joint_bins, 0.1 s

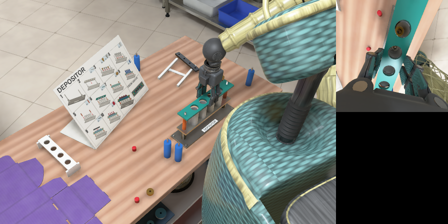R joints 130 38 41 129 -77 -55 -35, 561 -148 160, 0 0 -100, -95 -32 -1, 52. Torso joints 660. Base. Camera -257 457 1106, 62 -32 -72, -45 -90 2

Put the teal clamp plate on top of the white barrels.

128 128 128 128 128 128 128 96 128 128 128 128
